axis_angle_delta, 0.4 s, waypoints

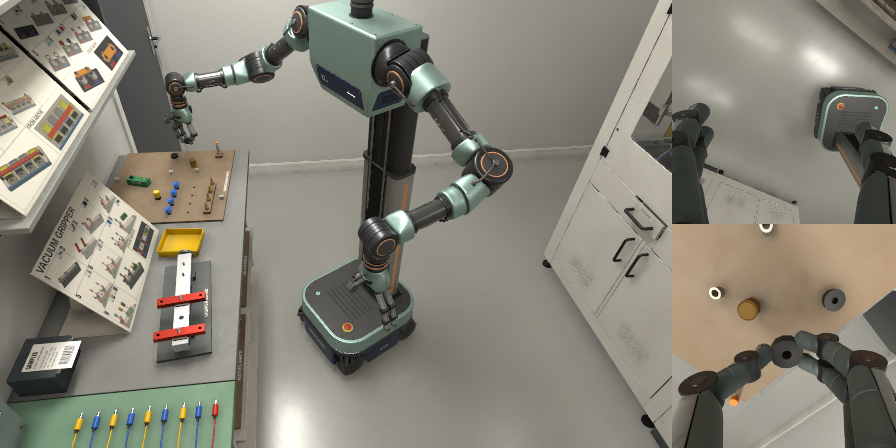R 451 -585 108, 1 -3 -100, 34 -94 3, 19, tips 0 -18 144, 12 17 145, -12 19 146. L 378 502 138, 0 0 -100, 0 -100 0, 126, tips 0 75 145, 12 -74 147, -12 -74 147. Base. Camera 872 1028 1046, -44 -61 -66, -82 58 1

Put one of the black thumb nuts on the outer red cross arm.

right position: -0.1 -0.1 1.0; rotation: -0.01 0.00 1.00 12.1; gripper: 0.4; thumb: 0.0 1.8 -0.7; index: 0.0 -1.3 -0.4; middle: 0.0 -1.7 -0.6
left position: 0.0 0.0 0.0; rotation: 0.97 -0.23 -0.02 0.1
base: 0.0 0.0 0.0
